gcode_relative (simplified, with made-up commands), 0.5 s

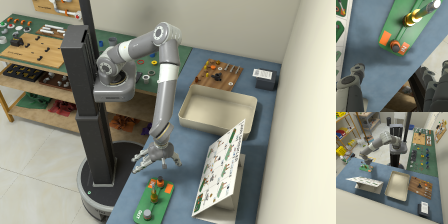R 305 -433 121, -3 10 -99, -99 -12 1, 152, tips 0 -87 178, 30 125 157, 0 89 179, -30 125 157. Base. Camera 337 -1371 1413, 0 70 -71, 100 -1 0

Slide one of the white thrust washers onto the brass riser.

G91 G1 X8.9 Y14.8 Z19.2 A0.0 B0.0 C0.5 S135.6
M100 (thumb) 0.0 11.5 -0.3
M100 (middle) 0.0 -12.3 0.3
